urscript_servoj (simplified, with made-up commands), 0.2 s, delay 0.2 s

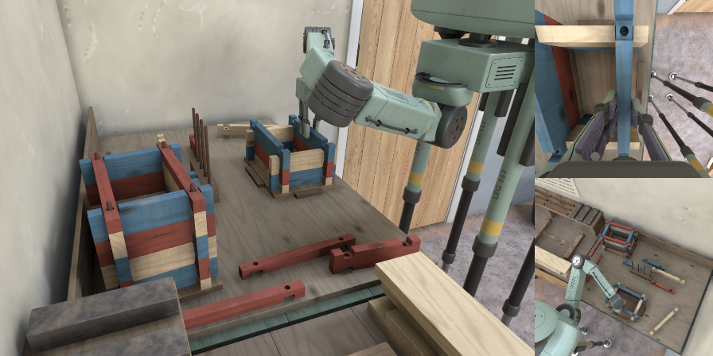R joints -20 107 68 131 -117 -94 -25, 433 -251 950, 1 0 -100, -100 0 -1, 21. Torso joints 616. Base. Camera 923 672 1340, -32 -82 -47, -93 36 1
servoj([-0.3470, 1.8718, 1.1905, 2.2884, -2.0393, -1.6471, -0.4419])
rq_move(210)
set_torso([0.616])
set_base([0.000, 0.000, 0.0000])

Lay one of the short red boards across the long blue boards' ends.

servoj([-0.3467, 1.8779, 1.1758, 2.2793, -2.0527, -1.6567, -0.4395])
rq_move(175)
